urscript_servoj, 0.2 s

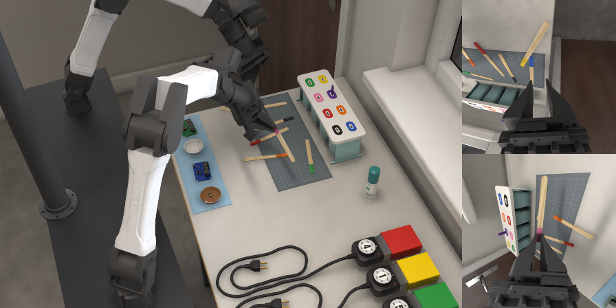R joints 47 36 85 28 120 -46, 479 -11 106, 68 -1 -74, -73 9 -68, 9. L joints 9 30 94 32 82 12, 494 195 62, 37 -21 -91, 2 98 -21, 27. Camera 79 -955 1171, 20 63 -75, 94 -35 -5
servoj([0.8283, 0.6251, 1.4874, 0.4807, 2.1029, -0.7986]) # right
rq_move(225) # right
servoj([0.1602, 0.5207, 1.6426, 0.5653, 1.4255, 0.2140]) # left
rq_move(165) # left

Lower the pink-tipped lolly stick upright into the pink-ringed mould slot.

servoj([0.8314, 0.6252, 1.4544, 0.3917, 2.1635, -0.6364]) # right
rq_move(236) # right
servoj([0.1620, 0.5207, 1.6423, 0.5641, 1.4289, 0.2089]) # left
